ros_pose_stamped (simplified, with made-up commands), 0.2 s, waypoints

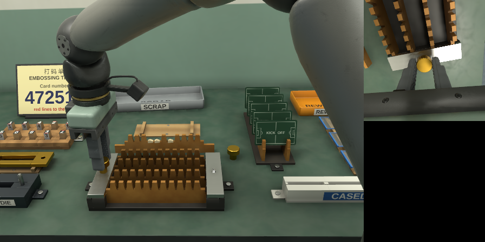R 355 443 867, 0 0 -100, -99 11 0, 24. Camera -205 260 1239, 88 5 -47, 4 -100 -3
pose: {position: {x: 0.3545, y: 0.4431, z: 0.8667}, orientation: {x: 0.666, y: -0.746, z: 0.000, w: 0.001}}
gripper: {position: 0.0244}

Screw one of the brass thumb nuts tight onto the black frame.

pose: {position: {x: 0.3546, y: 0.4431, z: 0.8669}, orientation: {x: 0.669, y: -0.743, z: 0.000, w: 0.001}}
gripper: {position: 0.0394}
